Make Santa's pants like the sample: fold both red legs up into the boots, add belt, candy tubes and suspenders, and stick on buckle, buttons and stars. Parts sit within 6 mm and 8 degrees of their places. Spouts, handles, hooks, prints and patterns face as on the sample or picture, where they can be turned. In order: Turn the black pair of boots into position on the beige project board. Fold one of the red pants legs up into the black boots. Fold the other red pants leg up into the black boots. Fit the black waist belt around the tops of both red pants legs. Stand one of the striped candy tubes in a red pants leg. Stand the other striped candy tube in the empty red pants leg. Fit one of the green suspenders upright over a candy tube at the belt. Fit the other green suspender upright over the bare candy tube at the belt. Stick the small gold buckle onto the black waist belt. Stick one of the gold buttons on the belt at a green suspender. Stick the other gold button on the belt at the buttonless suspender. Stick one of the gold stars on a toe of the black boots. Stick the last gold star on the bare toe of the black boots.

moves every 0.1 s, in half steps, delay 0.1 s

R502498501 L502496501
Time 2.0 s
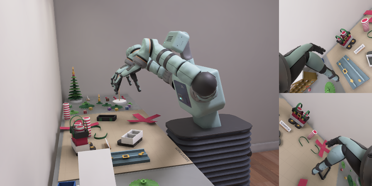C512 R473567645500600500402500478080t513490603i518589604m503590605e490532724 L486557545500600500597500522081t513510603i518411604m503410605e559545505

hold
R505500498499500497500
R512506492498498490500
R519512486494498484500e495504496
R526516481492498479500e495502491
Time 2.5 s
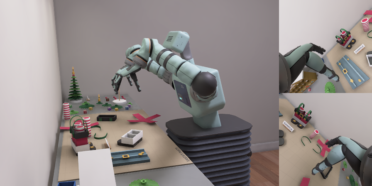C512 R476569642509600497403508477080t513490603i518589604m503590605e489532723 L486557545500600500597500522081t513510603i518411604m503410605e559545505

R535518474488498471500e493504491
R545520467487498464500e487512486
R552518461484498456500e486512481
R560514456481502448500e487512484
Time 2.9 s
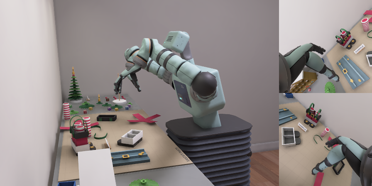C512 R485573635533594489408529474080t513490603i518589604m503590605e487533721 L486557545500600500597500522081t513510603i518411604m503410605e559545505

R568508453480506441500e486512481
R572498448478510434500e485514478
R575484441477516427500e484516476 L503496503
R573472436478522421500e482522475 Le496504500
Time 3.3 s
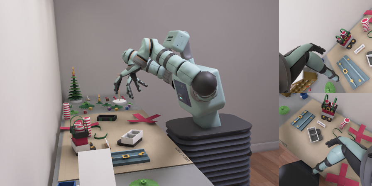C512 R504572620575559469434570473080t513490603i518589604m503590605e484536716 L486557545500600500597500522081t513510603i518411604m503410605e559544505

R564458432481528413500e481522472
R549442427482534405500e481526472
R531430424486542400500e485520474
R509426423493548395500e484526471
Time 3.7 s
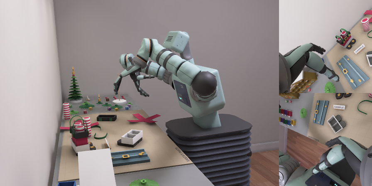C512 R513559605584503446480595474080t513490603i518589604m503590605e481539710 L486557545500600500597500522081t513510603i518411604m503410605e559544505

R482428420499552391500e483532469
R453440421504554389500e483536469
R436454427508556390500e486534472
R430472439510554395500e488536477
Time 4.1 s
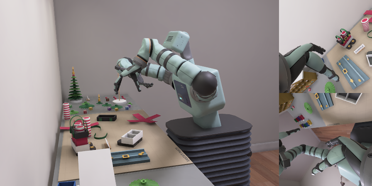C512 R503545587536453420546584471080t513490603i518589604m503590605e477545703 L486557545500600500597500522081t513510603i518411604m503410605e559544505

R431496453513554403500e489540484
R436524466521554411500e490546487
R440550477530550415500
R440570487539550414500e494538489
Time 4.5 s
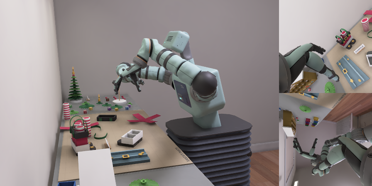C512 R486550578471464412578545456080t513490603i518589604m503590605e476553700 L486557545500600500597500522081t513510603i518411604m503410605e559544505

R438578497544550412500e494534489
R439578511548550408500e496522489
R448570525549550406500e498510488
R465564535548546409500e499506491
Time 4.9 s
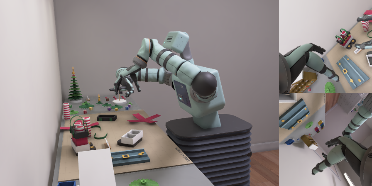C512 R471569580436528429576509435080t513490603i518589604m503590605e475559698 L486557545500600500597500522081t513510603i518411604m503410605e559544505

R486556542545542415500e499504491
R504548545543536421500e499506491
R519538547542530429500e499506491
R528526547538524436500e499506491
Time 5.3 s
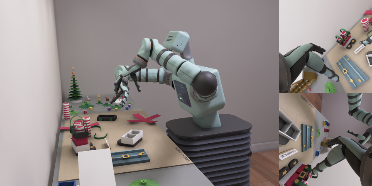C512 R472583592459585467552493415080t513490603i518589604m503590605e475560696 L486557545500600500597500522081t513510603i518411604m503410605e559544505

R531516544535520443500e499506493
R532508542531514453500e499506493
R530500537527510462500e499506493
R526498531524508469500e499504491
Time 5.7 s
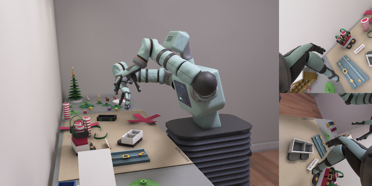C512 R479586600485598489542496409080t513490603i518589604m503590605e474560695 L486557545500600500597500522081t513510603i518411604m503410605e559544505

R522496525519504476500e499504493
R518494519512502483500e500504496
R512494514507502490500e500504496
R505496509504500495500
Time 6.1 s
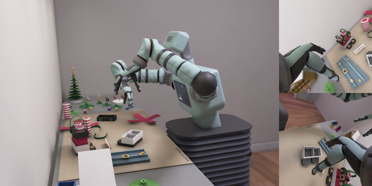C512 R483585604500600500539500408080t513490603i518589604m503590605e474561695 L486557545500600500597500522081t513510603i518411604m503410605e559544505

R503498503
hold
hold
hold
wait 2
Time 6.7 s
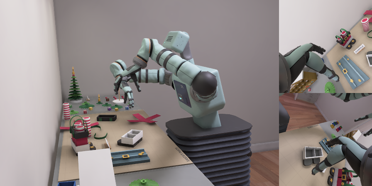C512 R483585604500600500539500408080t513490603i518589604m503590605e474561694 L486557545500600500597500522081t513510603i518411604m503410605e559544505

R502494505
hold
R503496503
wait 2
R504512491500488500500t500502501i500498501m500498500
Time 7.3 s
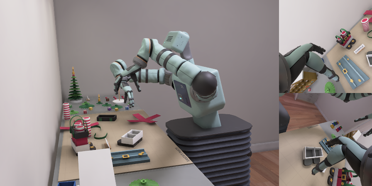C512 R483585604500600500539500408080t513490603i518589604m503590605e474561695 L486557545500600500597500522081t513510603i518411604m503410605e559544505

R507528479500474500500t500505501i500497501
R508536475500468500500t500516504i500490503m500494501
R508536475500466500500t500504501i500497501m500499500
R510534476500466500500t500497500i500501500
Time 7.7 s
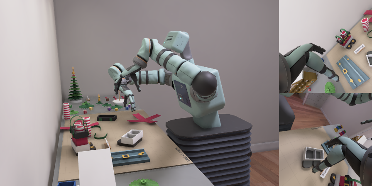C512 R484592600500600500556500417074t513498606i518583606m503586606e474567686 L486557545500600500597500522081t513510603i518411604m503410605e559544505

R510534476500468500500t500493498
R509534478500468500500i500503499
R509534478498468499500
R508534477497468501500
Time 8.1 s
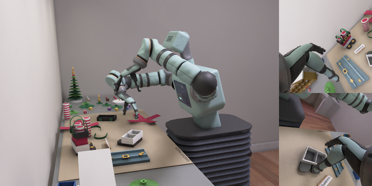C512 R486600594501600501575500434080t513493604i518585606m503587605e476572676 L486557545500600500597500522081t513510603i518411604m503410605e559544505

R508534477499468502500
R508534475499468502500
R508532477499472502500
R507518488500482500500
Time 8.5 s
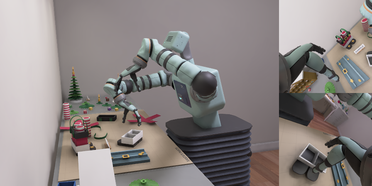C512 R487609588500600500590500456080t513492604i518585606m503587605e479576665 L486557545500600500597500522081t513510603i518411604m503410605e559544505

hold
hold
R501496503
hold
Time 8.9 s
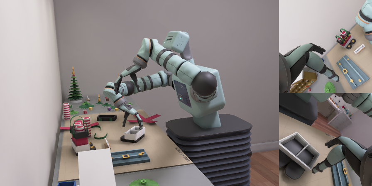C512 R487610587501600500591500459080t513492604i518585606m503587605e480576664 L486557545500600500597500522081t513510603i518411604m503410605e559544505

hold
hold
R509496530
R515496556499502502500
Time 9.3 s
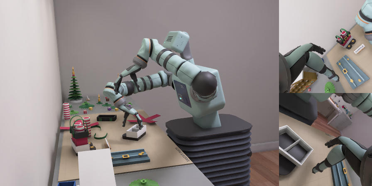C512 R488610588500600500591500459080t513492604i518585606m503587605e479576667 L486557545500600500597500522081t513510603i518411604m503410605e559544505

R516496568
R516496564
R511498540
R504498515
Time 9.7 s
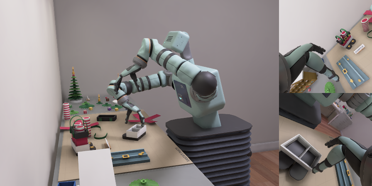C512 R491609600499600499591500458080t513492604i518585606m503587605e476578679 L486557545500600500597500522081t513510603i518411604m503410605e559544505

hold
hold
hold
hold
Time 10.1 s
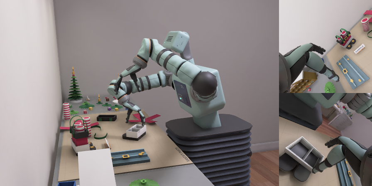C512 R491610601500600500591500458080t513492604i518585606m503587605e476578679 L486557545500600500597500522081t513510603i518411604m503410605e559544505

R508496532
R514496554500498500500
R510498542
hold
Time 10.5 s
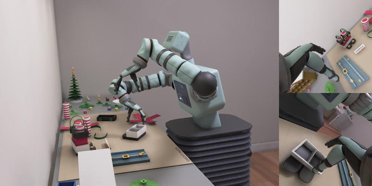C512 R492609608499600500591500459080t513492604i518585606m503587605e476579686 L486557545500600500597500522081t513510603i518411604m503410605e559544505

hold
R502496501
hold
hold
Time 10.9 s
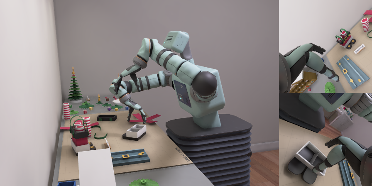C512 R493609608500600500591500459080t513492604i518585606m503587605e476579686 L486557545500600501597500522081t513510603i518411604m503410605e559544505

R501524503
R501550503
R501548503
R501534503
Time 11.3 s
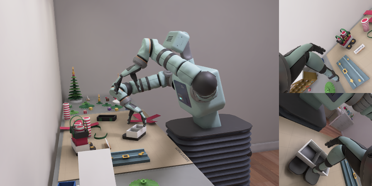C512 R492618608500600500591500459080t513492604i518585606m503587605e477584686 L486557545500600500597500522081t513510603i518411604m503410605e559544505

R503528503
R504524502
R502514501
hold
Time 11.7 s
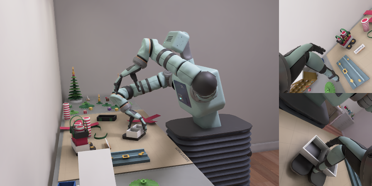C512 R493623608500600500591500459080t513492604i518585606m503587605e478588687 L486557545500600500597500522081t513510603i518411604m503410605e559544505

hold
hold
Rt500507501i500498500m500495500
Ri500498500
Rt500506500m500495500
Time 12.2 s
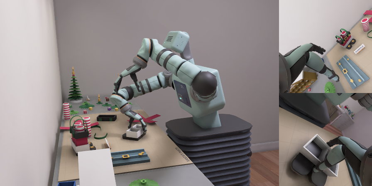C512 R493623608500600500591500459070t513499605i518580607m503583605e478588687 L486557545500600500597500522081t513510603i518411604m503410605e559544505

Rt500504500i500501499m500495500
Rt500503500i500507498m500495500
Rm500495500
Rt500499500m500495500
Rt500499500m500495500
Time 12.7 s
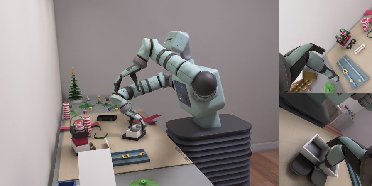C512 R493623608500600500591500459068t513500605i518584606m504578605e478588687 L486557545500600500597500522081t513510603i518411604m503410605e559544505

Rm500495500
Rm500495500
Rt500503500i500499500m500499500
Rt500511501i500495502m500497500
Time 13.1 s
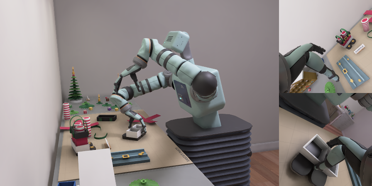C512 R493623608500600500591500459066t513500605i517584606m504573605e478588687 L486557545500600500597500522081t513510603i518411604m503410605e559544505

Rt500520500i500490502m500495499
Rt501521500i500490502m500493499
Ri500491501m500490498
Rt500518499m500488499
R501492503
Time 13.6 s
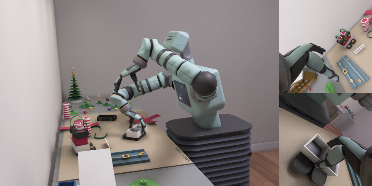C512 R493623608500600500591500459059t513504605i517577607m503574605e478588687 L486557545500600500597500522081t513510603i518411604m503410605e559544505

R501480503i500495501
R501462503
R501446503
R503450503
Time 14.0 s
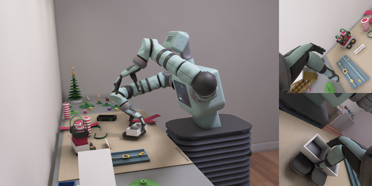C512 R492618608500600500591500459060t513504605i518579607m503574606e477583687 L486557545500600500597500522081t513510603i518411604m503410605e559544505

R504472502
hold
hold
hold
